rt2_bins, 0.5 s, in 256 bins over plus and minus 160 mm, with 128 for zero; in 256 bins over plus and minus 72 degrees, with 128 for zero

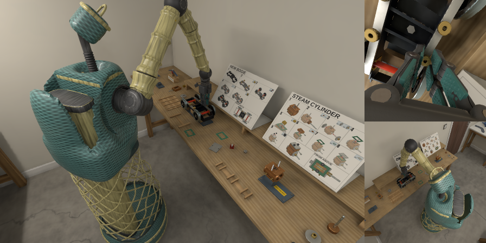R 606 -394 114, 0 -1 -100, 91 -41 1, 16. Base. Camera -592 -819 883, 71 37 -60, 44 -90 -4

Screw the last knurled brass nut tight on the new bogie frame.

0 128 127 135 128 129 179 185 128 128 128
